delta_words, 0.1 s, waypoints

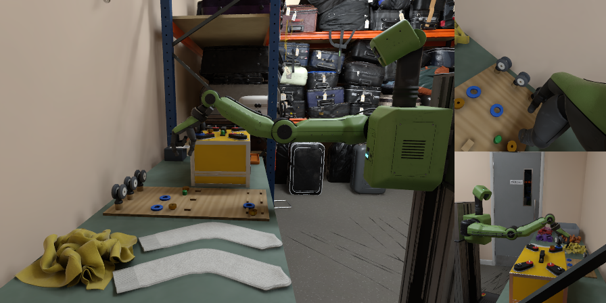R -164 215 1018, -1 100 1, -100 -1 -2, 18, tips 15 24 124, 15 70 125, 6 43 74, -10 40 66. Base. Camera 391, 0 20 98, 100 0 0

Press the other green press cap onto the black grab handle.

R down 40 near 1 close 1t500500500i500500500m500500500r500500499
